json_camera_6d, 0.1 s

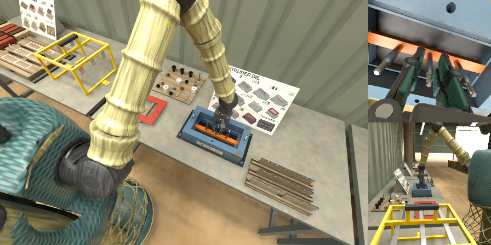R 187 33 940, -4 58 81, 90 38 -22, 26. Base. Camera 863, 5 -57 -82
{"arm": {"position": [0.187, 0.033, 0.940], "rotation": [0.435, -0.724, 0.535, 0.900, 0.375, -0.224], "gripper": 0.026}, "base": [0.000, 0.000, 0.000]}

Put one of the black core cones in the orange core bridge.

{"arm": {"position": [0.188, 0.018, 0.919], "rotation": [0.435, -0.724, 0.536, 0.900, 0.375, -0.224], "gripper": 0.026}, "base": [0.000, 0.000, 0.000]}
